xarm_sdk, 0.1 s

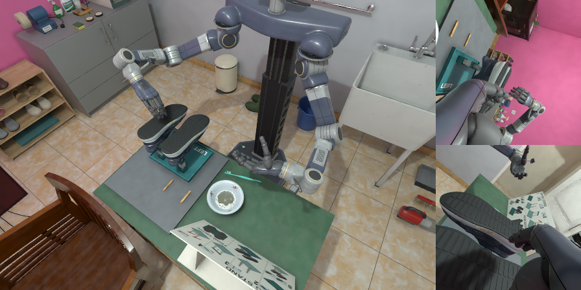R 553 -256 305, 12 15 -98, 8 98 16, 96, tips 15 -12 123, 21 106 124, 4 106 126, -13 107 122, -28 105 102. L 525 211 368, -16 -81 57, -54 55 63, 96, tips 15 11 123, 21 -105 124, 4 -106 125, -13 -106 122, -28 -103 103. Base. Camera 954 459 1039, -45 -40 -80, -62 78 -5
right.set_servo_cartesian([553.1, -256.1, 305.2, 170.7, 5.9, 174.1])
right.set_gripper_position(850)
right.move_thumb(14.8, -12.4, 122.9)
right.move_index(21.0, 105.6, 124.2)
right.move_middle(4.3, 105.9, 125.7)
right.move_ring(-12.7, 106.6, 122.0)
right.move_little(-28.0, 104.5, 101.9)
left.set_servo_cartesian([524.9, 211.2, 368.0, 48.1, -32.0, 13.9])
left.set_gripper_position(850)
left.move_thumb(15.0, 11.2, 122.9)
left.move_index(21.2, -104.8, 124.3)
left.move_middle(3.9, -105.5, 125.4)
left.move_ring(-13.0, -106.3, 121.7)
left.move_little(-27.8, -103.4, 102.6)
base.move(0.0, 0.0, 0.0)

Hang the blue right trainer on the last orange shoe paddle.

right.set_servo_cartesian([537.0, -275.1, 324.7, 168.7, 5.2, 160.4])
right.move_thumb(14.9, -12.4, 122.9)
right.move_index(20.9, 105.1, 124.1)
right.move_middle(4.3, 106.2, 125.6)
right.move_ring(-12.6, 106.6, 122.0)
right.move_little(-28.0, 105.0, 102.5)
left.set_servo_cartesian([524.3, 210.6, 368.3, 48.1, -32.0, 14.0])
left.move_thumb(15.1, 11.3, 122.9)
left.move_index(21.1, -104.5, 124.5)
left.move_middle(3.9, -105.8, 125.4)
left.move_ring(-12.9, -106.2, 121.6)
left.move_little(-27.7, -103.8, 103.2)
base.move(-0.2, 0.1, 0.0)
